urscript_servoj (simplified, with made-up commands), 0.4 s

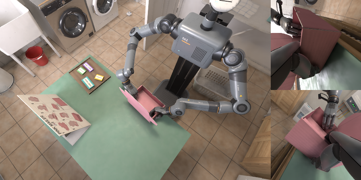R joints 6 53 -24 109 85 -56 -64, 479 -204 22, 16 12 -98, 14 98 14, 3, tips 17 36 122, 24 56 124, 6 57 124, -14 58 122. L joints 33 51 -71 110 25 -26 -27, 527 36 29, 65 -3 -76, 10 99 5, 3, tips 13 -41 122, 25 -61 123, 6 -61 124, -14 -61 121. Torso joints 757. Base. Camera 834 98 1124, -33 -26 -91, -61 79 -1
right: servoj([0.1037, 0.9279, -0.4177, 1.9072, 1.4855, -0.9852, -1.1118])
right: rq_move(246)
right: set_thumb([0.017, 0.036, 0.122])
right: set_index([0.024, 0.056, 0.124])
right: set_middle([0.006, 0.057, 0.124])
right: set_ring([-0.014, 0.058, 0.122])
left: servoj([0.5694, 0.8904, -1.2328, 1.9237, 0.4330, -0.4570, -0.4713])
left: rq_move(246)
left: set_thumb([0.013, -0.041, 0.122])
left: set_index([0.025, -0.061, 0.123])
left: set_middle([0.006, -0.061, 0.124])
left: set_ring([-0.014, -0.061, 0.121])
set_torso([0.757])
set_base([0.000, 0.000, 0.0000])

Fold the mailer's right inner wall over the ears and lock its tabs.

right: servoj([0.1097, 0.9473, -0.4485, 1.9484, 1.3822, -0.9711, -1.0377])
right: rq_move(255)
right: set_thumb([0.021, 0.059, 0.112])
right: set_index([0.023, 0.040, 0.117])
right: set_middle([0.006, 0.047, 0.120])
right: set_ring([-0.013, 0.051, 0.119])
left: servoj([0.5723, 0.8771, -1.2486, 1.8916, 0.4456, -0.4555, -0.4779])
left: rq_move(255)
left: set_thumb([0.021, -0.068, 0.109])
left: set_index([0.024, -0.048, 0.118])
left: set_middle([0.006, -0.053, 0.120])
left: set_ring([-0.014, -0.057, 0.120])
set_base([0.000, 0.000, -0.0003])
